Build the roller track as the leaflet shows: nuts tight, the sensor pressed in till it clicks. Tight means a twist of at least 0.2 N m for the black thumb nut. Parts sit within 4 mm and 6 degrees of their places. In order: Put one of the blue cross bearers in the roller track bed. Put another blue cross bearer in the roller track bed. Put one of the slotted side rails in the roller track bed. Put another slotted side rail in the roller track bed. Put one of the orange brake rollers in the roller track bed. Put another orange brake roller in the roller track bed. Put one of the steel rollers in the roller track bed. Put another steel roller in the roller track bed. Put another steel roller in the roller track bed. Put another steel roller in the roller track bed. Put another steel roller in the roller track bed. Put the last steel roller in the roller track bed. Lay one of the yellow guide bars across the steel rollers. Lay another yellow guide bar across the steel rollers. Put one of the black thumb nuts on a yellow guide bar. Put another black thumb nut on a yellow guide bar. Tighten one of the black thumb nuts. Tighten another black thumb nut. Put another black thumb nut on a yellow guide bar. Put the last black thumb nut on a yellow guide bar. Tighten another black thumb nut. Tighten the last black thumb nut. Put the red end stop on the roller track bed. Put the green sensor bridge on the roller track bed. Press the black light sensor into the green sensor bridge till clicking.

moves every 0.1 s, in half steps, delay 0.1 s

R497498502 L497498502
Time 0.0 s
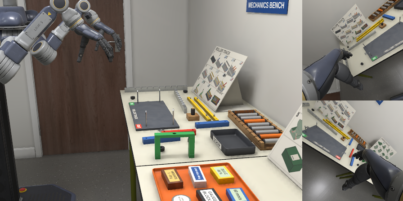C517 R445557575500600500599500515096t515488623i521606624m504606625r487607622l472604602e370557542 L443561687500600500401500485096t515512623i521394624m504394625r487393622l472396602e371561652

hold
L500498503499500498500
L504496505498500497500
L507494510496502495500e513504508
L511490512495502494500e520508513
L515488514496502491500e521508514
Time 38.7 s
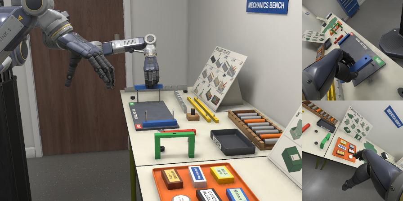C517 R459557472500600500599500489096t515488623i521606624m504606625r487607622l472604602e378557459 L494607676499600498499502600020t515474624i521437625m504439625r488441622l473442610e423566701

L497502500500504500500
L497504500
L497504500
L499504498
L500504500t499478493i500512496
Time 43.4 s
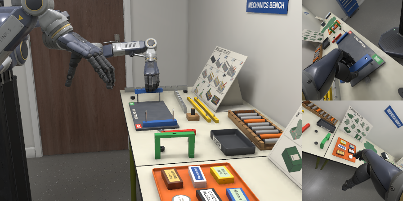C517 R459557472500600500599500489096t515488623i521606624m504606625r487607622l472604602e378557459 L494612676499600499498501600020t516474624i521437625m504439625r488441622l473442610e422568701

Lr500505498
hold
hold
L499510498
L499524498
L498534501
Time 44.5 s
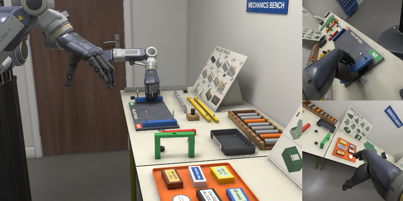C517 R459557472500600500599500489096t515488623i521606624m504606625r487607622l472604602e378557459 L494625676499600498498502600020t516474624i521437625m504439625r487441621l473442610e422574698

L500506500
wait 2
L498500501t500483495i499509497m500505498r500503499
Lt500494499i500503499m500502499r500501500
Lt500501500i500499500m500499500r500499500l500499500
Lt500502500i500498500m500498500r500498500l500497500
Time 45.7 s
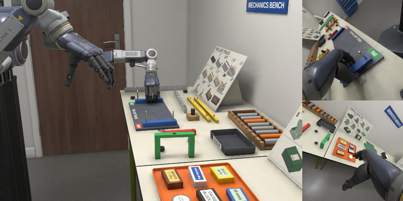C517 R459557472500600500599500489096t515488623i521606624m504606625r487607622l472604602e378557459 L494626676499600499498501600035t516480625i521429625m504430625r487431622l473431610e422574698

Lt499499500m500498500l500494499
Lt500499500
hold
hold
L498480501t500498500i500501500m500501500r500501500l500501500e502486506
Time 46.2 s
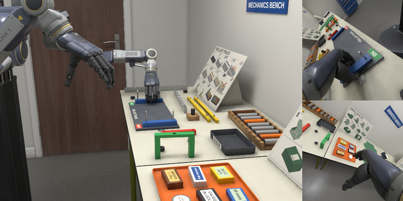C517 R459557472500600500599500489096t515488623i521606624m504606625r487607622l472604602e378557459 L494626676499600499498501600036t515479625i521428625m504428625r487427622l473425609e422574698

L500456500500498500500e501476512
L511438502500486500500t500499500
L521432504500476500500
L528446507500468500500
L532466506500464500500
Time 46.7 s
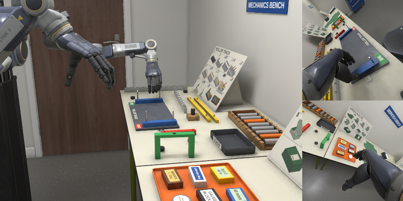C517 R459557472500600500599500489096t515488623i521606624m504606625r487607622l472604602e378557459 L498611677499600499482501598033t515478625i521429625m504429625r487428622l473426609e422569701

L532478506500464500500
L532486506502462499500e501492504
L533490508502462499500e498492504
L533494508500464500500
L532498506500464500500
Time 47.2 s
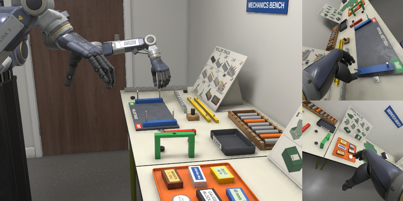C517 R459557472500600500599500489096t515488623i521606624m504606625r487607622l472604602e378557459 L508608679499600499448500586033t515478625i521429625m504429625r487428622l473426609e422567701

L532500506502462499500
L533500508502462499500
L533502508502464499500
L532504506502464499500e504496499
L529504506502466499500e504494499
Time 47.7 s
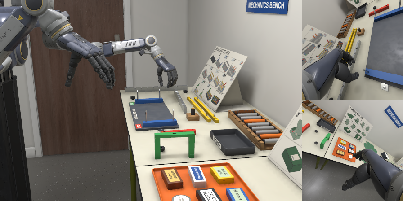C517 R459557472500600500599500489096t515488623i521606624m504606625r487607622l472604602e378557459 L518609681499600500421499562033t515478625i521429625m504429625r487428622l473426609e423567701

L529504506500466497500e506498498
L529508506499466498500e508498497
L528508507500468500500
L528508507502470499500
L524510505502472499500
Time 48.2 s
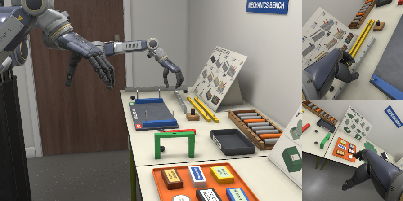C517 R459557472500600500599500489096t515488623i521606624m504606625r487607622l472604602e378557459 L526611682500600500406500534033t515478625i521429625m504429625r487428622l473426609e426566700

L522512506502472499500
L524514505500472500500
L522516503500474500500
L518522504502478499500
L515530504502480499500
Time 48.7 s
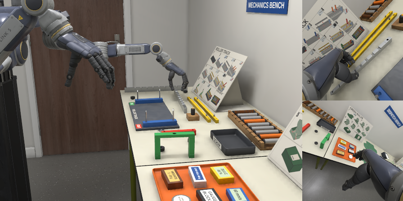C517 R459557472500600500599500489096t515488623i521606624m504606625r487607622l472604602e378557459 L533616684500600500400500509033t515478625i521429625m504429625r487428622l473426609e430567697

L510532503502486499500
L504530502500494500500e507506492
L501518502
hold
L497500500
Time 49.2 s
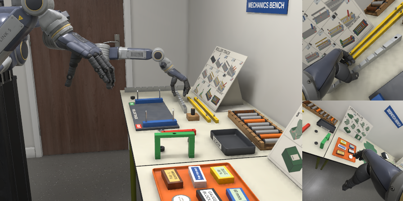C517 R459557472500600500599500489096t515488623i521606624m504606625r487607622l472604602e378557459 L535622684500600500400500503033t515478625i521429625m504429625r487428622l473426609e431568696

hold
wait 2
L498508501t500495500i500504500m500505500r500505500l500506500
L498518501
L498522501t500495500i500505500m500505500r500505500
L497518500t500495500i500505500m500505500r500505500l500505500
